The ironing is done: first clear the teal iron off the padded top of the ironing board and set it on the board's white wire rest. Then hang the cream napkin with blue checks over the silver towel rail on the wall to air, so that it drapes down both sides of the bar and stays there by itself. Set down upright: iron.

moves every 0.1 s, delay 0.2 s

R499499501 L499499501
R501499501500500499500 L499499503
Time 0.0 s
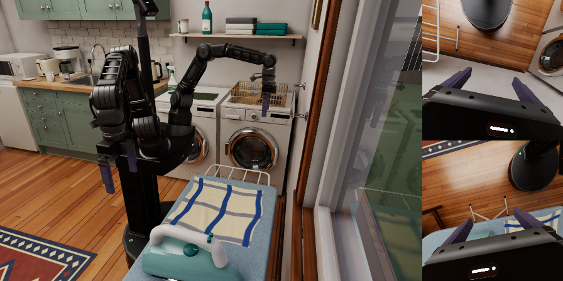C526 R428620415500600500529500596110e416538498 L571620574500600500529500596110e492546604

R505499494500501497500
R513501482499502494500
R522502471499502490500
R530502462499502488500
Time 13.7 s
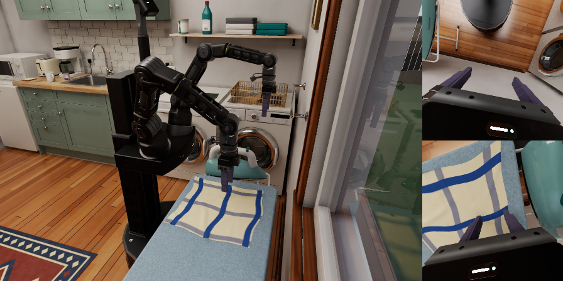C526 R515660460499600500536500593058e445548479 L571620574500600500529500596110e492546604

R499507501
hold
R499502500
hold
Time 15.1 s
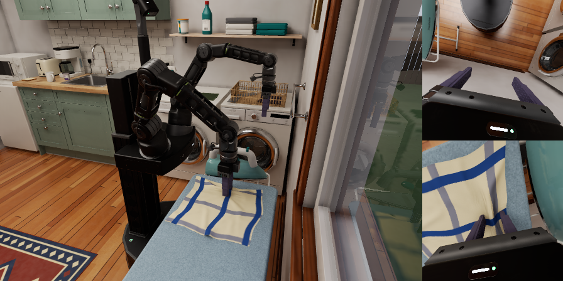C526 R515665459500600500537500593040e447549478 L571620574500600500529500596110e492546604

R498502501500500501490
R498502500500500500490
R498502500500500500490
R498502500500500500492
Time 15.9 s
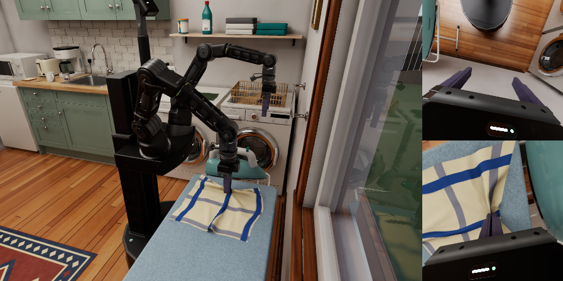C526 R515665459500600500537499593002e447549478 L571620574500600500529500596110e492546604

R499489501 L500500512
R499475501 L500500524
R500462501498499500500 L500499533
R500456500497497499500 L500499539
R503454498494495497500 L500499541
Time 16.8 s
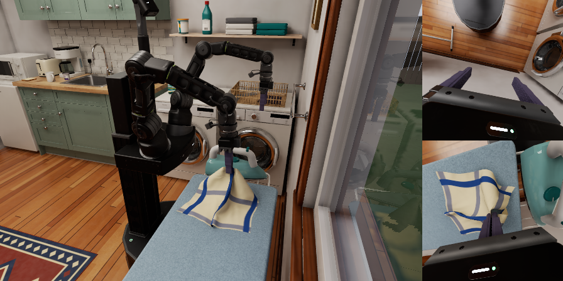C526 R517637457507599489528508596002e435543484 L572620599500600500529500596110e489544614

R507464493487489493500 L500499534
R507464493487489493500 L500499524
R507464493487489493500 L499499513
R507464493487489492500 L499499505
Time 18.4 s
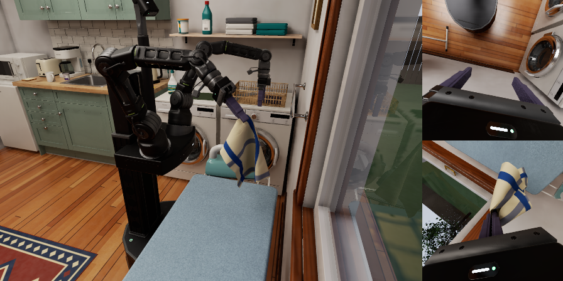C526 R528582448559564451490566574002e405542495 L573620617500600500529500596110e489545621

hold
hold
R498500500 L498498501
hold
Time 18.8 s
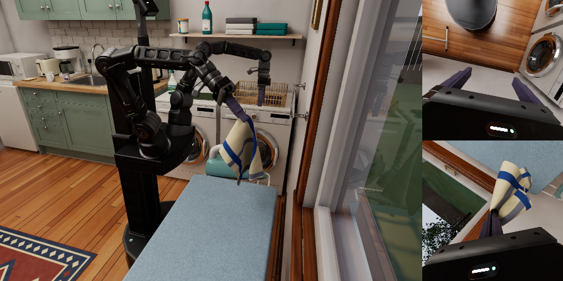C526 R528582448559564451490566574002e405542495 L573620617500600500529500596110e489545621

hold
hold
hold
hold
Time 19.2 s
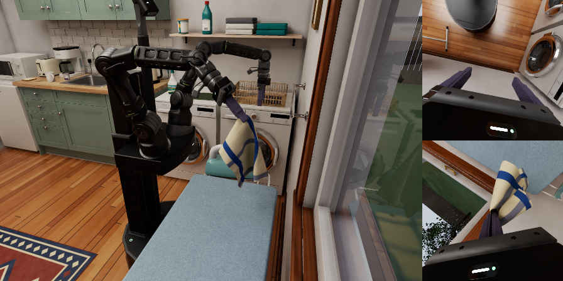C526 R528583448559564451490566574002e404542495 L572620617500600500529500596110e488544621

hold
hold
hold
hold
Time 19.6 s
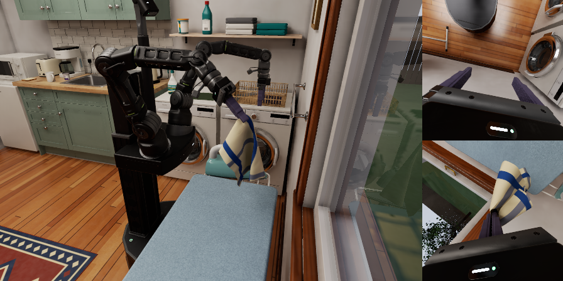C526 R528583448559564451490566574002e404542495 L572620617500600500529500596110e488544621

hold
hold
R504489506496497498500
R510477513493494496500
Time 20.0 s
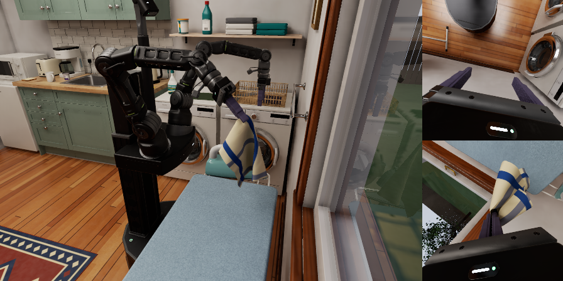C526 R528583448559564451490566574002e404542495 L572620617500600500529500596110e488544621

R515467519490491495500
R519460523488489493500
R520457525487489492500
R520457526487489492500
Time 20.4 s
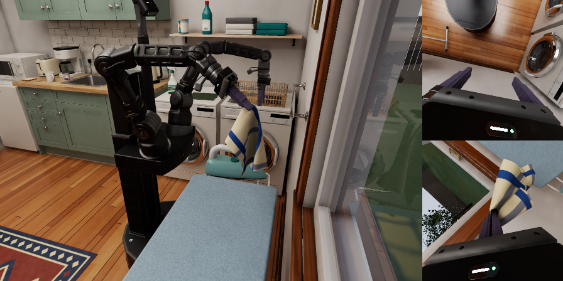C526 R534572454568554451487575565002e404542495 L572620617500600500529500596110e488544621

R521459530487489492500
R521461534487489493500
R521465538488489493500
R522469542489490493500
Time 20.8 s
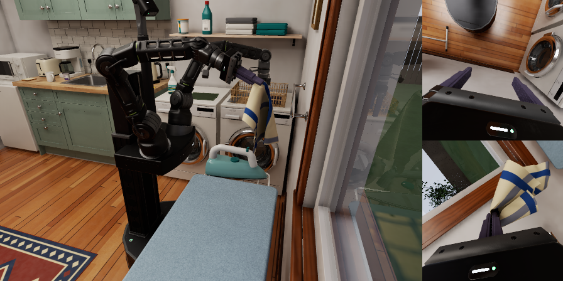C526 R543553467581536454487588546002e404541495 L572620617500600500529500596110e488544621

R522476546491492494500
R521482548492493495500
R520487549493494495500
R519490550494494496500
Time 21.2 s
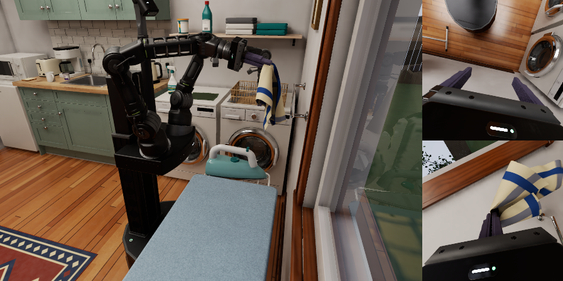C526 R554541486590522461490595530002e410540495 L572620617500600500529500596110e488544621

R518492551494494496500
R518492551494495496500
R518492551494495496500
R519492551494495496500
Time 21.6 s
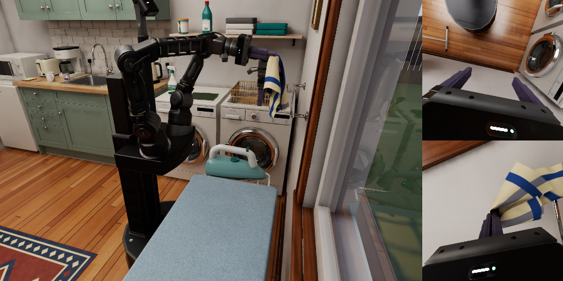C526 R563537509594513468493598520002e422539494 L572620617500600500529500596110e488544621

R519492551495495497500
R519493551495495497500
R518493550494495496500
R518492550494495496500
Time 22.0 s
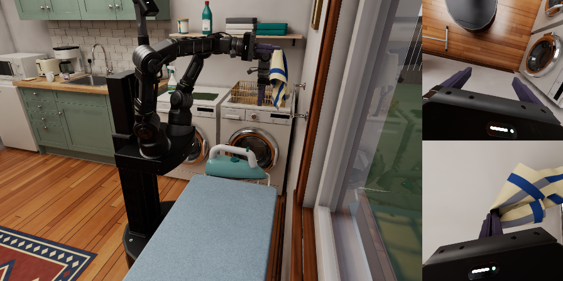C526 R572534532596507474496599512002e439539496 L573620617500600500529500596110e488544621

R521492548494495496500
R525494542495495496500
R532496529496496497500
R537497515497497498500
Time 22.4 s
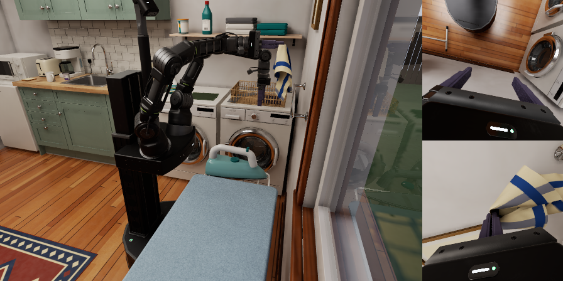C526 R580532552598501480500600504002e456543504 L572620617500600500529500596110e488544621

R538499501
R536499491
R534500487 L498499499
R531500487500499499500
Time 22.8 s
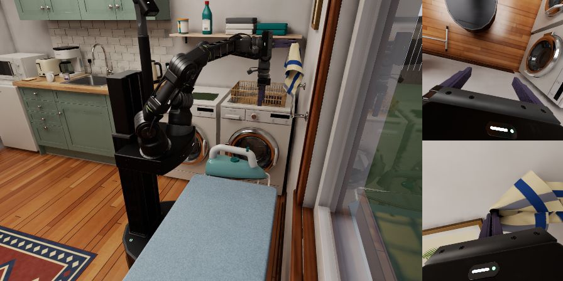C526 R598531560599498483502600500002e469550514 L573620617500600500529500596110e488544621

R523499490
R513499492
R504499496
R500498497500500499500
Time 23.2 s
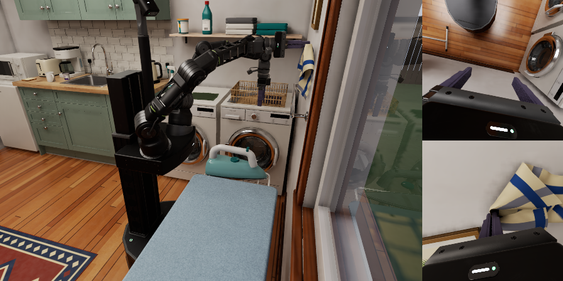C526 R611532556599497484503600499002e477556518 L573620617500600500529500596110e488544621

hold
R498499499
hold
hold
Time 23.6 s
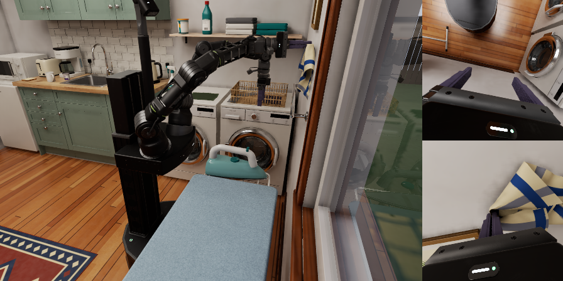C526 R612531555599497484503600499002e478557518 L572620617500600500529500596110e488544621

hold
hold
hold
hold
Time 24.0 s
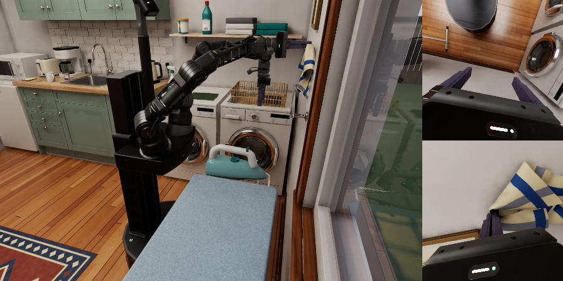C526 R612531555599497484503600499002e478557518 L572620617500600500529500596110e488544621

R498512499500500501500
R498527499500501502500
R499536498501502503500
R499541499501502503500
R497544500501501504500
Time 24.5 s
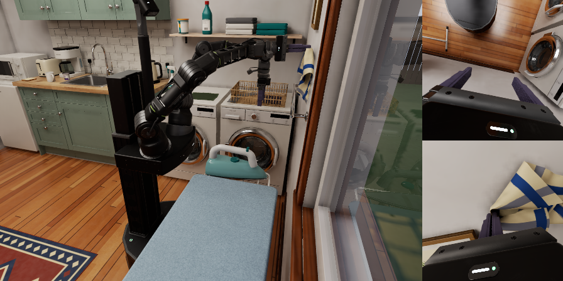C526 R612537555599498484502600499002e478556517 L572620617500600500529500596110e488544621

R494544500501501505500
R489543501501502506500
R484541504501502508500e501501495
R479537505502502510500
